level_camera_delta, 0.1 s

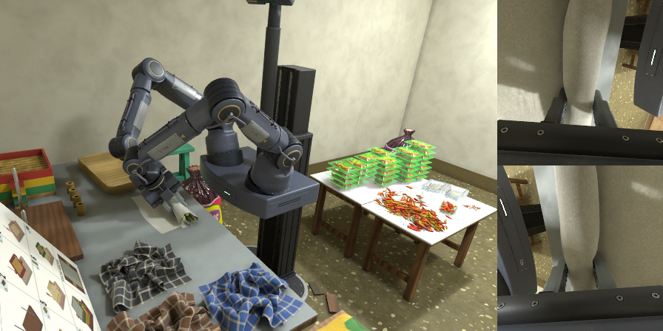R -255 582 1092, 47 83 31, -68 56 -47, 33. L -186 582 986, 46 83 31, 69 -56 46, 33. Base. Camera 1390, 3 39 92, 100 -7 0

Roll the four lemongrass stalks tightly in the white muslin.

R502502501491500514497 L501502501491500514497 B500500500
